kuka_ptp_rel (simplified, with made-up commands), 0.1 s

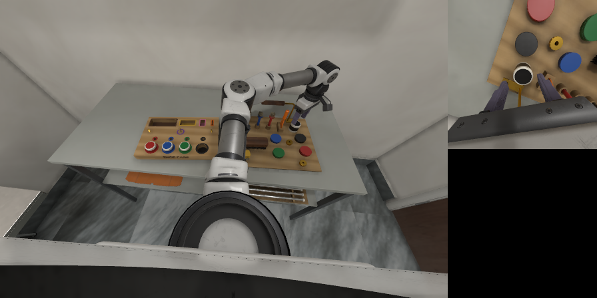R joints -4 94 94 69 85 88 77, 787 -320 85, 0 0 -100, -62 78 0, 61. Torso joints 578. Base. Head 4 56. Camera 241 5 597, 56 4 -83, 7 -100 0

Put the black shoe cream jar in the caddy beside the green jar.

PTP_REL {A1 -0.14, A2 -0.44, A3 0.32, A4 0.18, A5 0.31, A6 -0.46, A7 -0.04}
